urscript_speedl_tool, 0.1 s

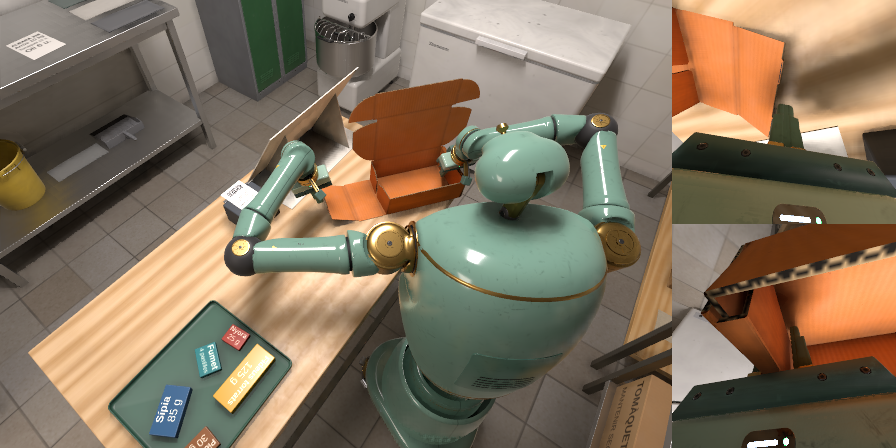R 369 886 856, -6 93 36, -96 4 -28, 19. L -51 861 719, 22 96 15, -94 25 -24, 0. Base. Camera 911, 0 81 59, 100 0 0

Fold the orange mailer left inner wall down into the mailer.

speedl(in_tool([0.000, 0.000, 0.000, 0.00, 0.00, 0.00]), a=5) # right
rq_move(212) # right
speedl(in_tool([0.014, -0.016, 0.093, 0.00, 0.00, 0.00]), a=5) # left
rq_move(255) # left
set_base([0.000, 0.000, 0.00])
